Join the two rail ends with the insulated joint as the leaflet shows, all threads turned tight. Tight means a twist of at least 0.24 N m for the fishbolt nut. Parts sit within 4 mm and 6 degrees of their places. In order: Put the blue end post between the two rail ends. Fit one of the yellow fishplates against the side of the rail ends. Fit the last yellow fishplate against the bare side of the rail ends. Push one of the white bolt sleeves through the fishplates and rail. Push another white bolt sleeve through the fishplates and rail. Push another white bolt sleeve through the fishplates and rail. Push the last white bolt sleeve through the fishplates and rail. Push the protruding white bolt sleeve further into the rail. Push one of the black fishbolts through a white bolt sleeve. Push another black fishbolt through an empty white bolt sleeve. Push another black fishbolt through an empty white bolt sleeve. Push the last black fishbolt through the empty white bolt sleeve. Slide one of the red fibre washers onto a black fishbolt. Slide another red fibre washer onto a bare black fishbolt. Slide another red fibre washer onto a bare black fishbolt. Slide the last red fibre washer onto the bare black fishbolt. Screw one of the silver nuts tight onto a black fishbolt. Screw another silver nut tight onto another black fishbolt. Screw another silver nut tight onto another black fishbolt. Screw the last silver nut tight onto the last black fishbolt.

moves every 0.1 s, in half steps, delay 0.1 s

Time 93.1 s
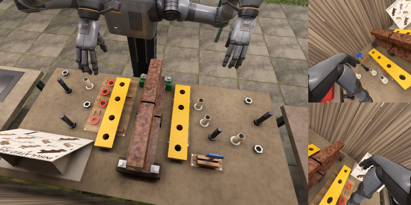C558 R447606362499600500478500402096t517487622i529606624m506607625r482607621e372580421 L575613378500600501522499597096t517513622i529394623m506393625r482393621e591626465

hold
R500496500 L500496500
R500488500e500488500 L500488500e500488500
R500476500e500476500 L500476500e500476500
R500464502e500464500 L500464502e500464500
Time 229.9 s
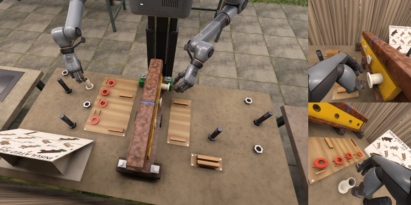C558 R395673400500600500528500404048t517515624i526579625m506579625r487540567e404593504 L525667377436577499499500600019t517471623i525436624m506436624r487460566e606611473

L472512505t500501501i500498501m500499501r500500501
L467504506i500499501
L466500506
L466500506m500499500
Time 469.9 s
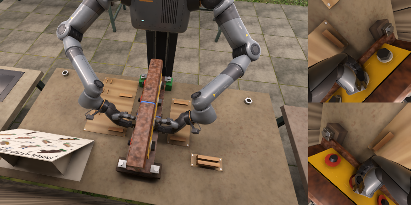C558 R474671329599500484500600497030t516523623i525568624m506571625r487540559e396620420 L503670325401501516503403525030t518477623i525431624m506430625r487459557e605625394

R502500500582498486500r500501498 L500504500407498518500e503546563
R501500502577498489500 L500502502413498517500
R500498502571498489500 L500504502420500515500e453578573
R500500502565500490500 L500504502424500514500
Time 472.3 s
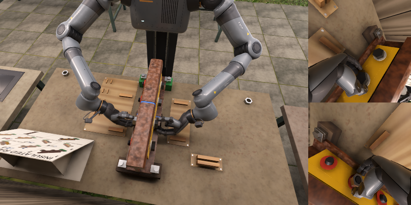C558 R473671329599500485499600493047t516515624i526578624m506578625r487540565e395620422 L505670324401501515504404529045t517485624i526422625m506425624r487459565e607624395

R500500500412502513500r500500501 L491500504596500487500
R502500500415502511500 L488498505592500488500r500500501
R502500499421502511500 L486498507585502491500
R504502499427502510500 L488498505577502491500
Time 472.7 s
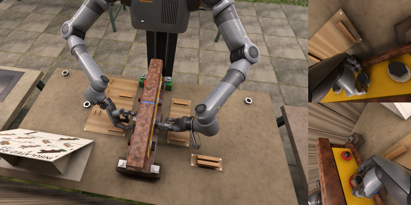C558 R474670329599500485490569428046t516515624i526578624m506578625r487540567e397630437 L504671324401501515492412453047t517485624i526422625m506421625r487460566e592620380

R504502499440500509500 L493498504564502492500m500501500
R502502500467500506500 L495498503536500497500
R500500502489500501500
Lm500501500
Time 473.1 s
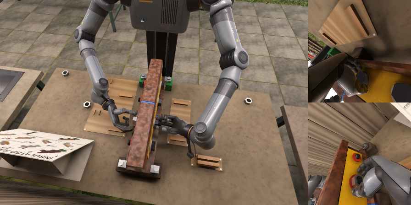C558 R474670329599500485486540410046t516515624i526578624m506578625r487540567e403638442 L503671325401500515488435425047t517485624i526422625m506421625r487460567e583620376

R502500500 L500500500500500500500
hold
hold
R500500500502500500500t500504500i500496500m500495500 L498500500498500501500t500496500i500504500m500504500
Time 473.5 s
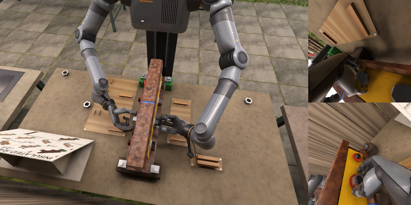C558 R474670329599499485487540409046t516515624i526578624m506578625r487540567e404639442 L503671325401500515489436424046t517485624i526422625m506422625r487460567e583620376

R500500500504500499500t500505500i500495500m500494500 L498500500494500500500t500495500i500505500m500505500
R502500500506500500500t500505500 L500500500494500500500i500505500m500505500
R502500500506500500500t500504500i500496500m500494500 L500500500494500500500t500496500i500505500m500505500
R502500500506500500500t500504500i500496500m500494500 L500500500494500500500t500496500i500505500m500505500
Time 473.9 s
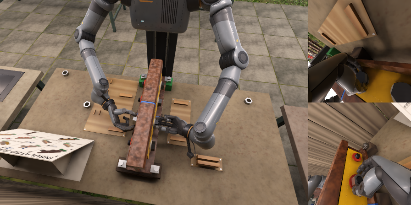C558 R475670329599500485487543411037t516520624i526573624m506573625r487540567e402637441 L503671325401500515489433427037t517481624i526427625m506427625r487460567e584620376

R502500500506500500500t500504500i500496500m500499499e490488491 L500500500494500500500t500496500i500505500m500505500
R502500500506500500500t500499500i500496500e490488491 L500500500494500500500t500501500i500501500m500502500
R502498500505500497500i500496500e493490494 L498500500494500500500t500489498i500506499m500506498r500500499
R502500500504500499500t501508499i500498500m500494499e493492494 L498500500493500502500t502476494i499511497m500511496r500500497
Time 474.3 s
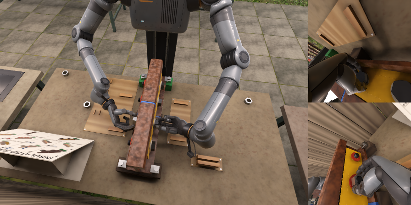C558 R475670329599500485487546412034t516520624i526570625m506572625r487540567e401636440 L503671325401500515489430430034t517480624i526429625m506430625r487460567e585620376

R500500500509500498500t502521495i499492498m500489497r500500497 L500498500491500502500t503467489i499516495m500516493e510494501
R500500500524500496500t503532490i499487496m500484495 L500498500476500504500r500500497
R500500500541500494500t504533489i499485495m500483494r500500497 L500498500457500508500t503468489i499516496m500518493r500500497
R500500500553500493500i499485495m500482493r500500497 L500500500444500508500r500500497
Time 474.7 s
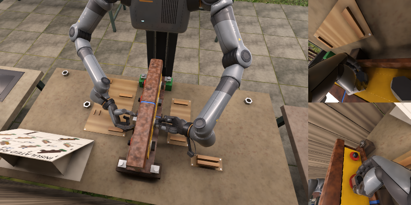C558 R475670329599499485488558419031t515523623i525568624m506571624r487540564e396630436 L503671325401500516490420440030t518477623i526431624m506429625r487460564e590620379

R500500500558500492500m500483494r500500497 L500500500440498509500r500500497
R500500500556500492500r500500497 L500500498440498509500
R500500500550500492500t508532490r500500497 L500500498448500509500t501469489m500519492r500500497
R500500500530500495500 L500500500468500504500
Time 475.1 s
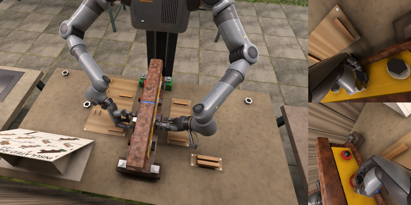C558 R475670329599500485492583445029t513523623i525568624m506570624r487540561e394624430 L503670325401500516496404474030t519477623i525431625m506429625r487460560e598621384

Rr500501497
L500500498498498501500t500469489r500499498
R500500500502500500500t509532489
Rr500501499
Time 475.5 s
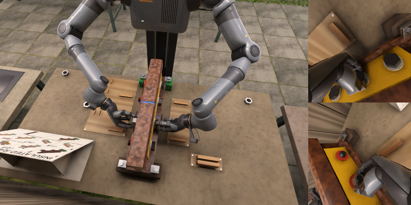C558 R475670329599500484493589456029t513523623i525568624m506570624r487541558e394622428 L503670325401501516497401487030t519477623i525431625m506429625r487459558e600621387

Lt499469489r500498499
R499500498504500499500 L500500500495498503500
R499500498522500495500 L500500500476498506500
R500500498541500492500 L500500500455500507500
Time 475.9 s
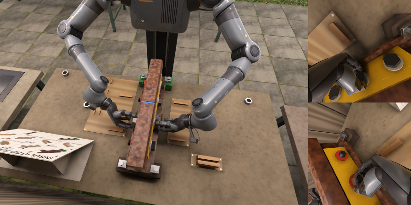C558 R475671329599500484494591459029t514523623i525568624m506570624r487542557e394622427 L503670325401500516498401490030t519477623i525431625m506429625r486457556e601622388

R500500498551500492500t509532489r500501499 L500500500444500508500
R500502498551500492500 L500502500446500511500e525510533
R500502498534500494500 L499502498465500510500t496469489m500518492
Rt513532489i499484495 L499500496484498506500t493470490i499517495
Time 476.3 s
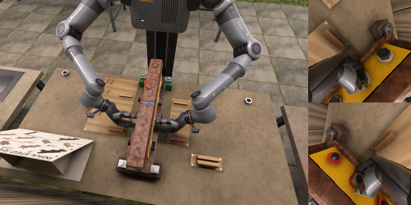C558 R475670329599500484498599488028t511524623i525568624m506568624r486543556e395620422 L503670325401502516502402521029t523476623i526431625m506430626r486457556e605623393

Lt491469489
Rt515532489
Lt490470489i499517495
R499502498511498499500 L499500496486500507500
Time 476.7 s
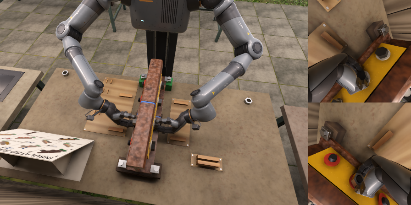C558 R475670329599500484499600492028t511523623i525568624m506568624r486543556e395620421 L503670325401502516502403526029t524476623i526430625m506430626r486457556e606623394

R499502498517500496500t516532488 L499500496480500507500t488470489i499517495
R499502498521500497500 L499500496475498508500
R499500498521500497500t517533488 L499500496475498508500
Lt487469489i499517495m500518491
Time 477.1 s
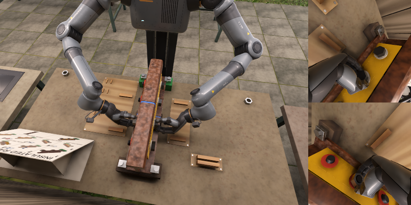C558 R475670329599500485500600501028t511523623i526569624m506567624r486543556e396620419 L503670325401502516504406535030t524476623i526430625m506430626r486457556e607623395

R499502496509500498500
Lt485469489i499517495
Rt518533488i498482495m500487495
Rt515525493i499487496m500490496 Lt493475493i500513497m500514494
Rt505509499i499495499m500497499 Lt496491498i500505499m500505498
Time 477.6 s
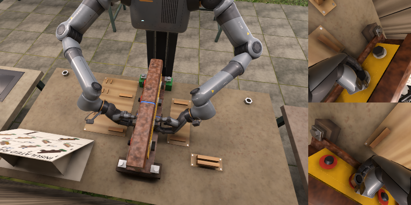C558 R475671329599500485501600505029t511523623i526569624m506567624r486543556e396619418 L503670325401502516505407537031t522478624i526430625m506430626r486457556e607624396

Rt500499500i500501500m500501500 Lt501500500i500499500m500499500
Rt500499500i500501500 Lt501501500i500499500m500498500
Rt501499500i500502500m500502500 L498500493493498504500t500501500i500499500m500497500
Rt501499500i500502500m500502500 L498500493t500502500i500498500m500496500
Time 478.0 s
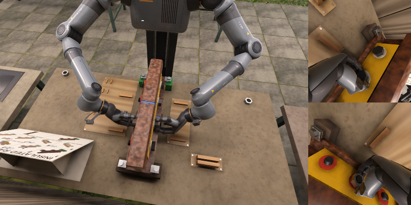C558 R475671329599500485501600506033t510520623i526571624m506569624r486543556e397619418 L503670326401501516505408539034t524480624i526428625m506430626r486457556e607624397

Rt502495500i501506500m500506500r500499502 Lt498504499i500495499m500491499r500501502
Rt505489500i501513500m500513500r500499505 Lt495509499i501490499m500486498r500501505
Rt506490500i501510500m500511500r500499506 Lt494507500i501493500m500485498r500501505
Rt504495500i500505500r500499505 Lt495504500i500497500m500485498r500501505
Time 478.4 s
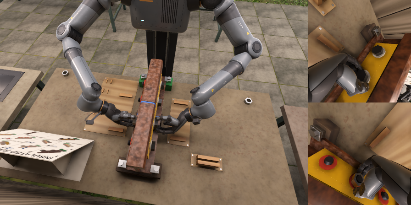C558 R475670329599500485501600506051t514512623i527582625m506577624r487542560e397619418 L503669326401501516505409540047t520486623i527419625m506426625r487458560e608624397

Rt502500500i500499500m500507500r500499505 Lm500485498r500501505
Rm500507501r500499504 Lt498499500r500501505
Ri500499500r500499504 Lm500485499r500501504
Rm500508501 Lm500485499
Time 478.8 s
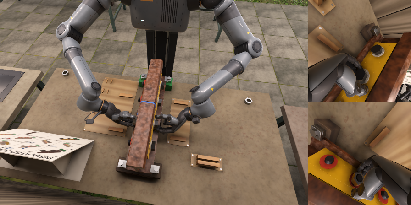C558 R475670329599500484501600506052t516512623i527581625m506578624r487541565e397619418 L503669326401501516505409541049t517487623i527420625m506424624r487459565e608624397

R497508497m500508501 L503510486m500484500
R486508498m500509501 L514512485
R473508499 L527512482m500483500
R464506503498498501500m500507500 L532512489506500501500
